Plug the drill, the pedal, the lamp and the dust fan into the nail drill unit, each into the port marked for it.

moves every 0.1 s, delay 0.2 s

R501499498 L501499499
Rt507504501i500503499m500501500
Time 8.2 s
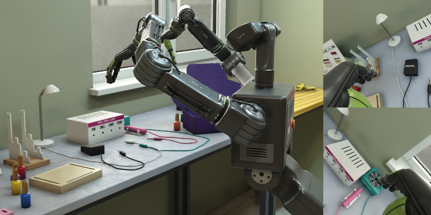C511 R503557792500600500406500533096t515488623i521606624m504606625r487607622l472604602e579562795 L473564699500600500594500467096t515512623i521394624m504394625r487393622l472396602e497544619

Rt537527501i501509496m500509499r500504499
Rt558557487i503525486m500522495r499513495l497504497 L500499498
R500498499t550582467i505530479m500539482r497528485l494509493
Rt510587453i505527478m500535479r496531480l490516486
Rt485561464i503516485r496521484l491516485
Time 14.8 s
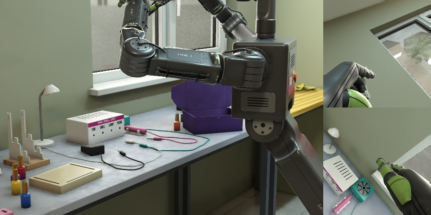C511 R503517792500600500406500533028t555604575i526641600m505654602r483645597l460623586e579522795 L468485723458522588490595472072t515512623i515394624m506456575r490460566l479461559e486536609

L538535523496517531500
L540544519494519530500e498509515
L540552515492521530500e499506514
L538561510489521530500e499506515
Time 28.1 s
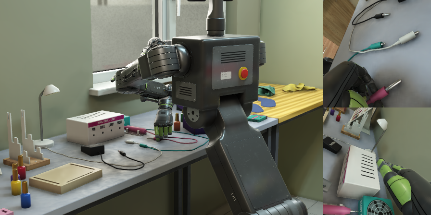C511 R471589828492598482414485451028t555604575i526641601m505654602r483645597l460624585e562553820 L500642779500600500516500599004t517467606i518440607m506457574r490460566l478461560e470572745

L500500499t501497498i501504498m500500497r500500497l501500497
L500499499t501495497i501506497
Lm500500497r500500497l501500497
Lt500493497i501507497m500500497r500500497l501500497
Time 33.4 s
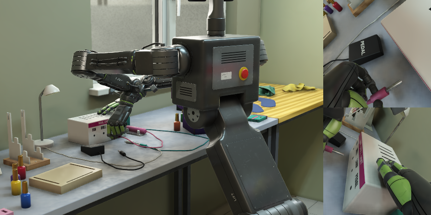C511 R457625806481596481414474456030t555604575i530642598m505655600r483646596l459622586e558574813 L457633759511598514561482577002t518466606i518442607m507455563r490458556l478458550e434552714

L493500506
Ri495499501 L495499504
Rm504477519 L495499503
Ri495500500 L496499503
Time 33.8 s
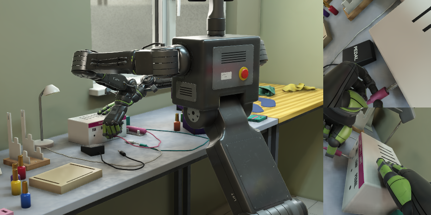C511 R457625806481596481414474455030t555604575i527642599m505654601r483645597l460623586e558574813 L453634762512598514562482576002t518466606i518442607m507455563r490458556l478458550e434552714

Rm503477519
Ri495500499m503477519r503480517 L499500501
Ri497500499r502480517
Ri498500499
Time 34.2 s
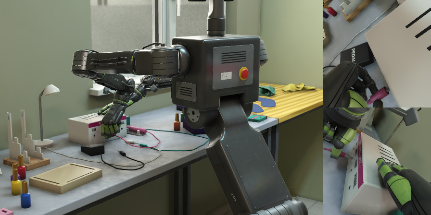C511 R457625806481596481414474455029t555604575i525642599m506653602r484645598l460623586e558574813 L451633763512598514562482576002t518466606i518442607m507455563r490458556l478458550e434552714

Ri499501498m502477519
Ri500501497r501480516
Ri500501497m501477519
Ri500501496r500481516
Ri501502495
Ri501503494
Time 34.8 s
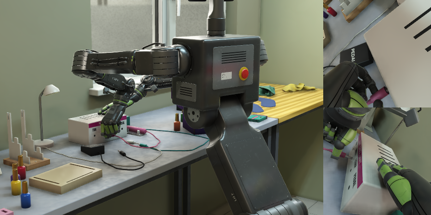C511 R458625806481596481415474455029t555604575i524642599m506653602r484644598l460623586e558574813 L451633764511598514562482576002t518466606i518442607m507455563r490458556l478458550e434552714

Ri502501500m500477519
Rr499482516
L499500500t501493497i501508496r500499500
L497500502t502488494i503512493m500500501r500499501l501500501
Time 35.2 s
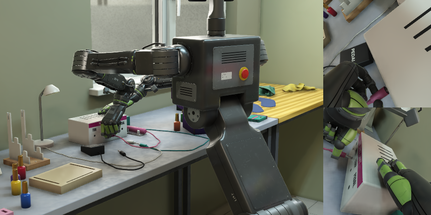C511 R458625806481596481415474455030t555604575i526645594m506653602r484644598l460623586e558574813 L451633763511598514562482576002t518466606i518441607m507455563r490458556l478458550e434552714

Rm500477519r499482516 L494500505t502485492i503515491r500499500
L492500507t502484492i502516491m500499500
L490499509
L492499508
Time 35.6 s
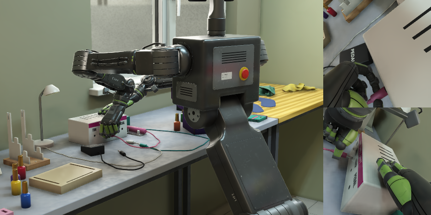C511 R458625805481596481415474455030t555604575i526644597m505653602r483644598l460623586e558574813 L451634764512598513562482576001t518465605i523442607m506455564r490457556l478458551e434552715

L492499508t504485492
Rr500482515 L491499509
L490499510
L490499511
